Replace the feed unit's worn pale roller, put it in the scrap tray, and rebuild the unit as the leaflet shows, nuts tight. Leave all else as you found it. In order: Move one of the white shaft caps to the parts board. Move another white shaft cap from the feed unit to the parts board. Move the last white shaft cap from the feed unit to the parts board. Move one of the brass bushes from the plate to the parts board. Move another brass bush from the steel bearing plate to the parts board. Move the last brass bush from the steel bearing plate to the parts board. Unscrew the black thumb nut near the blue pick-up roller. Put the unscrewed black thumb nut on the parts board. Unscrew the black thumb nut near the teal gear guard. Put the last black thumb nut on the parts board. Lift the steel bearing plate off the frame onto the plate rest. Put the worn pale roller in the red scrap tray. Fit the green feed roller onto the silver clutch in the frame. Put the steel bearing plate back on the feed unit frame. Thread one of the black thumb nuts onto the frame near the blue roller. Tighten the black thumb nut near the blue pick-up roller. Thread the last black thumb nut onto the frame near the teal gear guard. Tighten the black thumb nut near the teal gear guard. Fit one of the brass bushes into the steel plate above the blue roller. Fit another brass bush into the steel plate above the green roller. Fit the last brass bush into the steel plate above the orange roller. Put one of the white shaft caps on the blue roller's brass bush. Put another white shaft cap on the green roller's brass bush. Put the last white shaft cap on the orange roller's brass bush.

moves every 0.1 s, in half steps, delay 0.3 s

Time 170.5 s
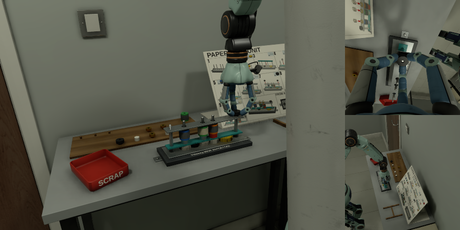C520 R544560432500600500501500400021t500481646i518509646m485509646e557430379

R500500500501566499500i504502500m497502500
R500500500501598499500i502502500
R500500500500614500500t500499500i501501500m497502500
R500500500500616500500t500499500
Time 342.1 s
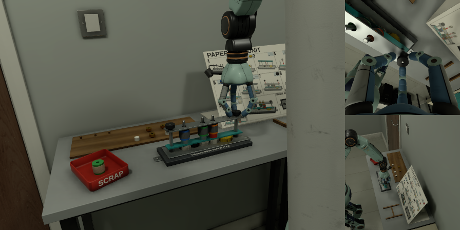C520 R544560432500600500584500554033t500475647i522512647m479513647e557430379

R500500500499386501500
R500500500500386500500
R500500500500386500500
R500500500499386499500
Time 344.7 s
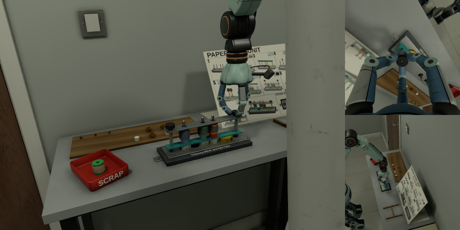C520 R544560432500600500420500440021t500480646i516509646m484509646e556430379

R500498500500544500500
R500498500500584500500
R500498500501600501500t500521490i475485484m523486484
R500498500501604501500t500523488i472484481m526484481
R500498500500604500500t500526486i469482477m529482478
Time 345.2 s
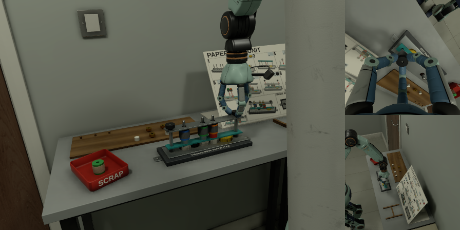C520 R544560432500600500412500452021t500481646i516509646m485509646e556430379

R500498500500606500500t500527484i468482475m530481476
R499498499500606500500
R499498499500600500500
R500498500500582500500
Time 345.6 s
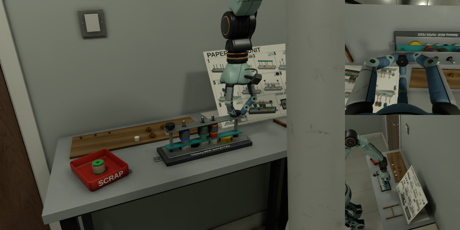C520 R544560432500600500404500527020t500481646i516509646m485509646e557430379

R499498499500566500500
R499498499500558500500t500524487i471483479m528483479
R499498499500556500500t500520490i476485484m524485484
R499498499501556501500t500522488i473483481m527484481
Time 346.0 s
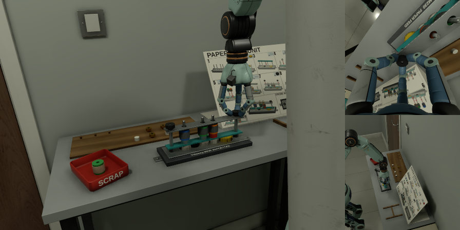C520 R544561432500600500446500584020t500481646i516509646m485509646e557430379

R499498499501554501500t500525486i470482478m530482477
R499498499500554500500t500526485i469481476m531481475
R499498499500554500500
R497498500500556500500
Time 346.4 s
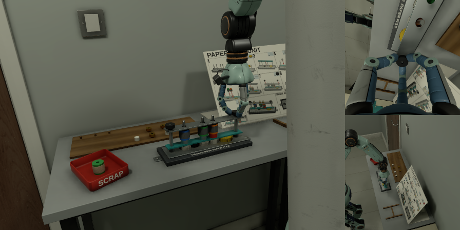C520 R544561432500600500486500599020t500481646i516509646m484509646e557430379

R497498500500556500500
R499498499500554500500
R499498499500554500500
R497498500501556499500
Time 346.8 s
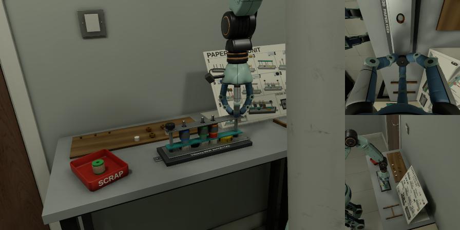C520 R544561432500600500528500596020t500482646i516509646m485509646e557430379

R497498500501556499500
R497498500501556501500
R497498500501554501500
R497498500500554500500
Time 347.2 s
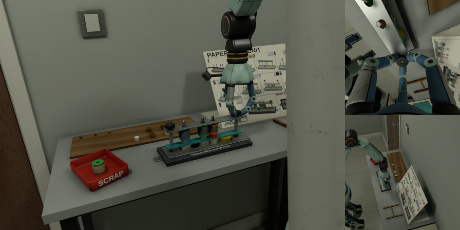C520 R544561432500600500564500577020t500482646i516509646m485510646e557430379

R497498500500556500500i467483476m529478476
R499498501500556500500
R499498501500556500500i466485476m528477476
R499498501500556500500
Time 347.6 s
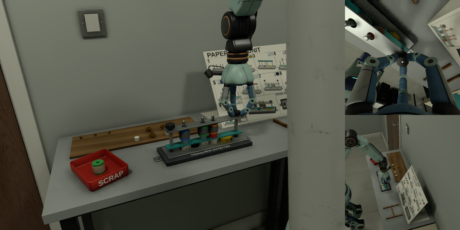C520 R544561432500600500590500544020t500482646i517508646m486511646e557430379

R497498503501552499500
R497498503501540499500i465486476m526476476
R499498501501528501500
R500500500500500500500i464488475m525474476
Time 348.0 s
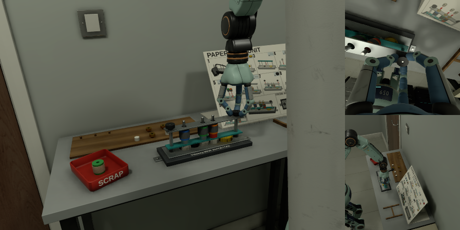C520 R544561432500600499600500504020t500482646i518507646m487511646e557430379

hold
Ri463489475m524473476
hold
hold
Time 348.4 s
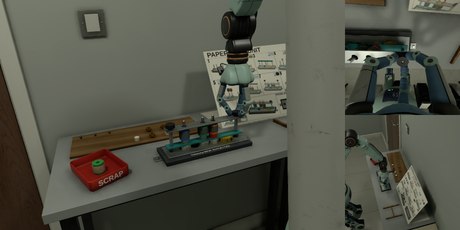C520 R544561432500600500599500487020t500482646i518506646m488512645e557430379

Rt501524486i465488476m525475477
R499500501500500500500t500512494i482493491m513486491
R499500501500498500500t500499500i500500501m500500501
R500498500500496500500t500498500i502501500m498501500
R500498500500496500500t500496500i503502500m497502500
R500498500500496500500t500493500i506505499m492502499
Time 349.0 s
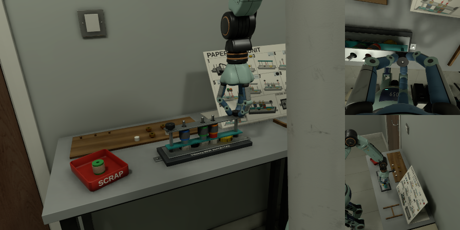C520 R544561432500600500599500490021t500481646i518507646m486512646e557430379

R500494500500496500500t500492500i505506499m491502500
R500480500t500496500i503504500m493501500
R500464500
R500458500m499499500
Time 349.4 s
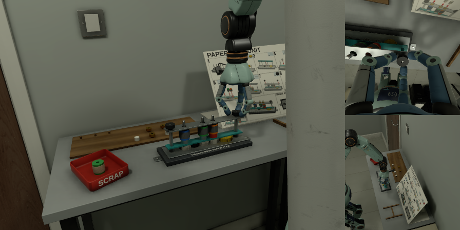C520 R544560432500600500600500493033t500475646i523510646m481514646e557430379

R500462500i499501500
R500478500
hold
hold
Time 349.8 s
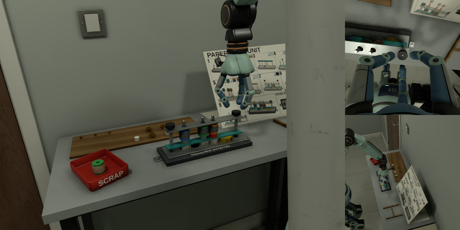C520 R544553432500600500600500494039t500472646i525513647m476514646e558427375

hold
Rt500497501i502501501m498501501
Rt500484505i513507504m487508505
Rt500468505i530517504m470517505
Rt500456500i540523500m460523500
Rt500462496i535520496m465520496
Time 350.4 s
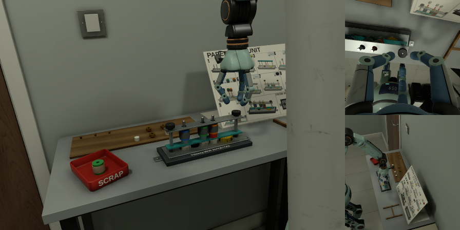C520 R544551432500600500600500494040t500472646i524514647m476514646e558426373

Rt500476495m479512495
Rt500490497
hold
hold
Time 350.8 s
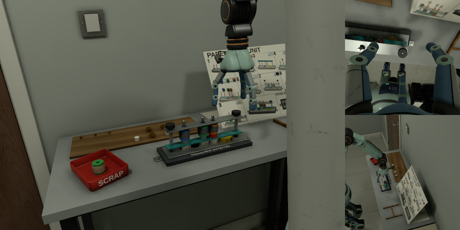C520 R544551432500600500600500494127t500428649i562536650m438536650e558426373

hold
R485502508500482500500t500513501i490494500m510494500
R468504514500466500500t500513500
R458504516500458500500t500511499i491495499m509495499
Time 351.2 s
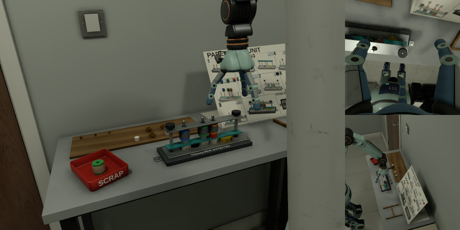C520 R544551432500600500600500494142t500418646i571541647m429541647e558426373

R454506517499452501500t500506499i491495499m508495499
R453506519499450501500t500505500i490495500m509495500
R453506519500452500500t500505500i490494500m510494500
R453506519500452500500t500506500i489494500m510494500
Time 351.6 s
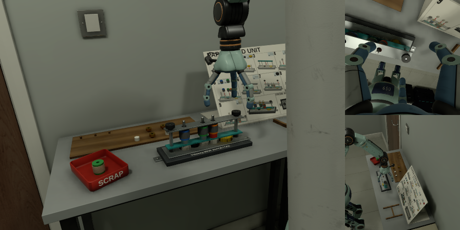C520 R538552434500600500599500515123t500431647i561535647m440535647e556428375

R453506519500450500500t500507500i490494500m510494500
R453506519500450500500t500508500i490494500m510494500
R453506519499450501500t500508500i490494496m510494497
R455504519500452503500t500509500i490494493m510494493
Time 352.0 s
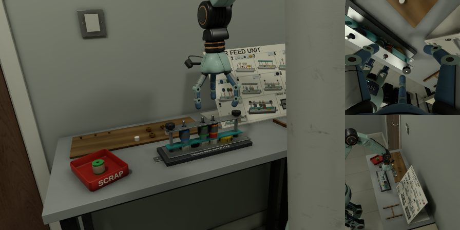C520 R528553438501600500587500550101t500437647i549528647m451528647e551431379

R454506517501452501500t500509500i489494488m510494489
R453506519500452500500t500509499i489494489m511494488
R453506519500452500500t500512493i490494493m510494492
R454504520500450500500t500512490i492495497m510495496
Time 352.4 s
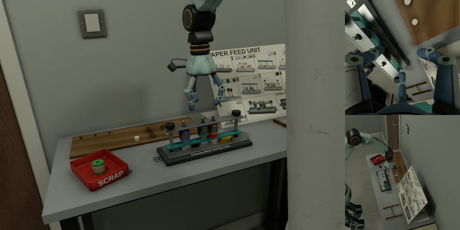C520 R517554442500600499562500579075t500447647i536521643m463521644e546435383

R453504519499452501500t500512488m504498499
R454506517499452501500t500511492m504498500
R453506519501450501500t500508496
R453506519501450501500t500506499
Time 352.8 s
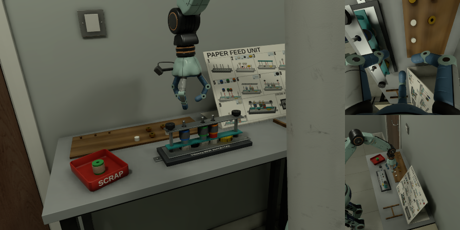C520 R507555446501600500528500596046t500462641i524514633m476514633e541440386

R453506519500452500500t500502501
R454506517500452500500t500498501i493496497m506496497
R455506519500450500500t500502499i499500500m500499500
R455506519500450500500t500503499m499501501
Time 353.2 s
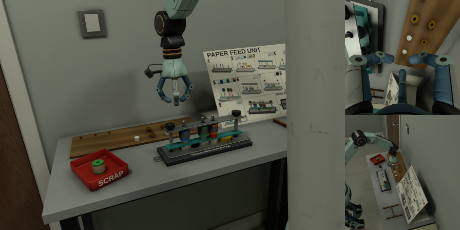C520 R497556449500600500491500600034t500473633i521512632m479512633e535446389

R453508519500450503500m497502501
R453510519500448503500
R457516517500444500500
R460524517500440500500
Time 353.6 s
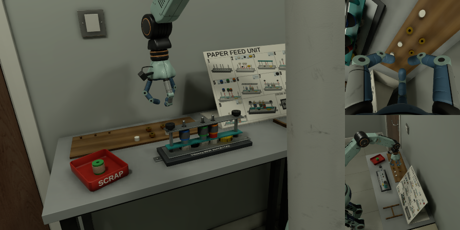C520 R486557453501600500455501589029t500475633i519511632m481510632e530452392

R465532514500436500500
R472540510500436500500
R479544508501438501500
R487544505501446501500
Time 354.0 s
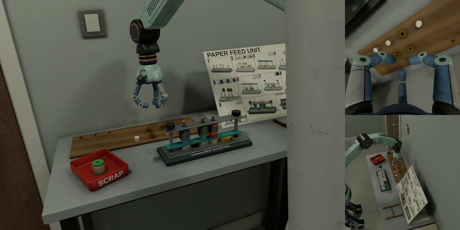C520 R477561457500600499422501562031t500476633i520512632m479512632e524461395

R493542502500454500500
R497536500500472500500
R500528500
R501522501
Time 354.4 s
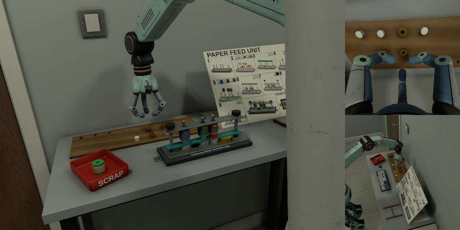C520 R472570458500600500402500521031t500476633i520512632m479512632e520469398

R500520500
R500512500
R500504500
hold
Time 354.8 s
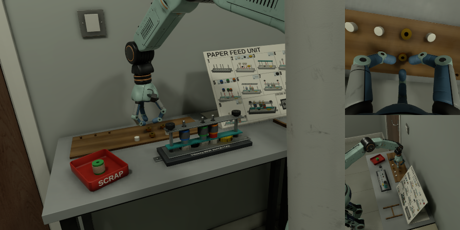C520 R471577459501600500400501509031t500476633i520512632m479512632e519473399

hold
R500510500
R499520499
R499524499
R499520499499498501500
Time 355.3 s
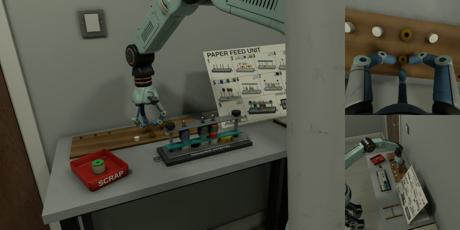C520 R471578459500600500400500509031t500476633i520512632m479512632e519474399

R501512499
hold
R500500500
hold
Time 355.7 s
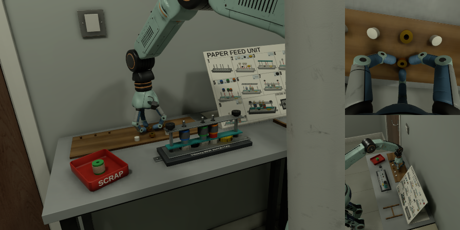C520 R471583458500600499400500509031t500476633i520512632m479512632e518477400

Rt500505500i496497500m504498500
hold
Rt500505500m504498500
Rt500504500i496498500m504498500
Rt500503500i496498500m504498500
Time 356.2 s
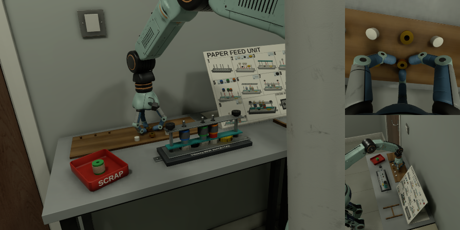C520 R471583458500600499400500509029t500477633i519511632m480512632e518477400

Rt500504500i496498500m504498500
Rt500500499i499500499m501499499
Rt500501498i497498497m503498497
Rt500503497i494496496m506496496
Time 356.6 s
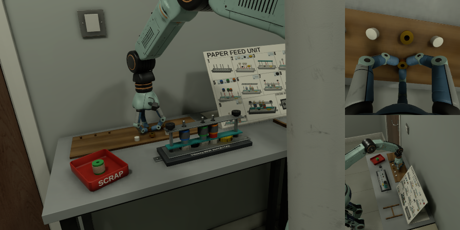C520 R471583458500600499400500509018t500483633i515509633m485509633e518477400

Rt500505497i493496496m507496496
R500496500
R500482500
R500466500
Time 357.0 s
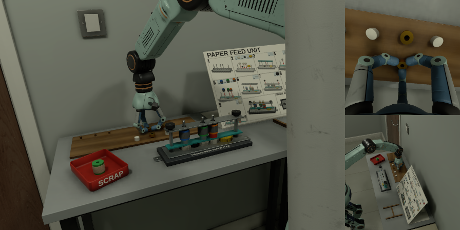C520 R471583458500600499400500509017t500483632i514508632m486508632e518477400

R503450494
R509438487
R523440469500498500500
R535448453
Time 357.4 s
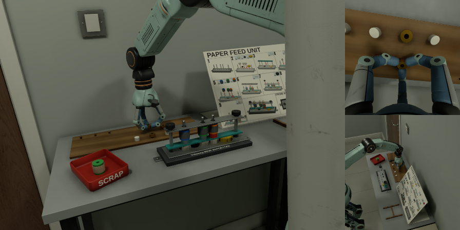C520 R471578458500600499400500509016t500484632i513508632m486508632e520473399

R544454437500498500500
R551458427
R554458424499498499500
R555458426499498499500
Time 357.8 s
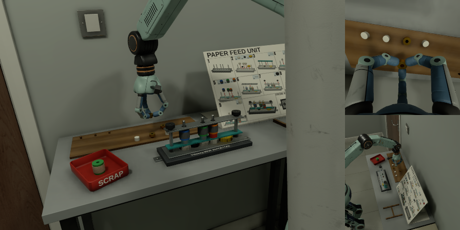C520 R476567452499600500400499508016t500484632i513508632m486508632e523460394

R555460426499498499500
R554460427499498499500
R548464433499498499500
R542472440499498499500
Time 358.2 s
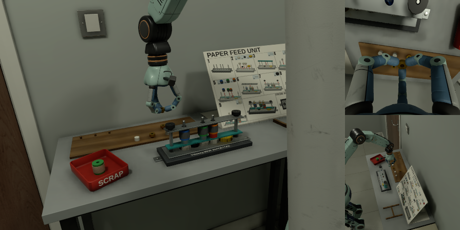C520 R488558436499600500400499506016t500484632i513508632m486508632e532442383

R534498452i495496496
R527522465499498499500
R513534483
R504534493
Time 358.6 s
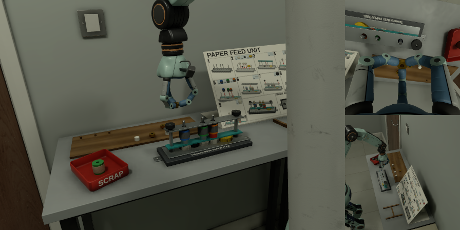C520 R499551422499600501400499505016t500484632i513508632m486508632e541430372

R500520500
R500506500
hold
R500500500
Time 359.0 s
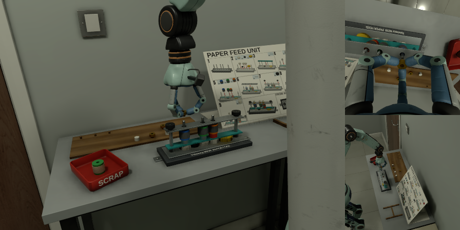C520 R503556417500600500400500504016t500484632i513507631m486508632e541430372

hold
R500504500
R500508500
R500508500
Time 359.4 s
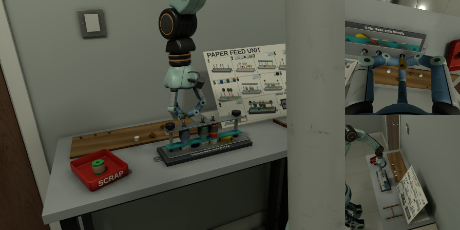C520 R503557417500600500400500504016t500484632i513507631m486508632e541431373

hold
R500504500
R500504500
R500504500
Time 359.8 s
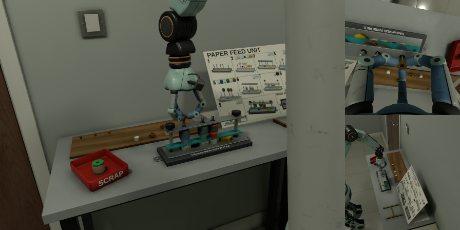C520 R503559417500600500400500504016t500484632i513507631m486508632e540431373

hold
R500504500
R500506500
R500508500
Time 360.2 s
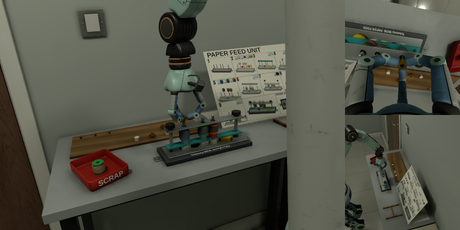C520 R503559417500600500400500504016t500484632i513507631m486508632e540432374

R500510500
R500510500
R500510500
R500510500
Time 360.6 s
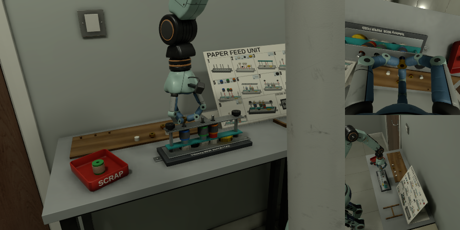C520 R503561417500600500400500504016t500484632i514507631m486508632e539432374

R500508500
R500506500
R500506500
R500506500
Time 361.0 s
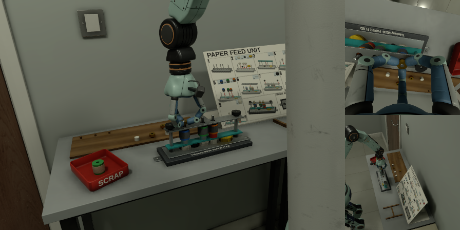C520 R503563417500600500400500504016t500484632i514507631m486508632e538433375

R500508500
R500500500i495497498
hold
hold
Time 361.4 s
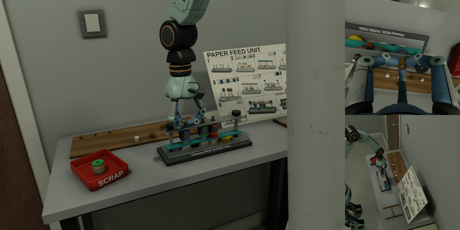C520 R503564417500600500400500504015t500484632i513507631m486508631e538434376

hold
hold
hold
R499500501507500504500
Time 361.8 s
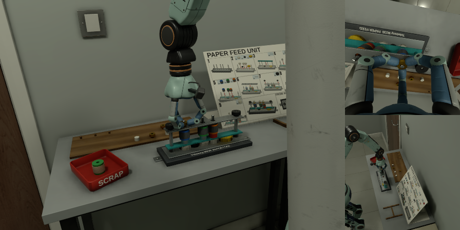C520 R503564417500600500400500504016t500484632i514507632m486508632e538434376

R499500501516500506500
R499500501519500506500
R499500501514500505500
R499502501500498511500
R499502501488498516500
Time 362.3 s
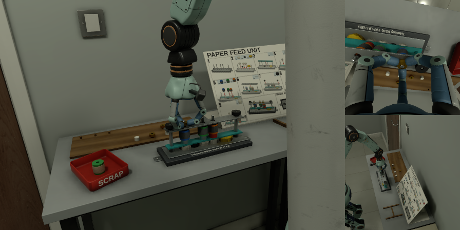C520 R503564417498600506400497504016t500484632i514507632m486508632e539433374

R499500501479500514500
R499500499475498507500
R497500497474498495500
R499500499478498485500
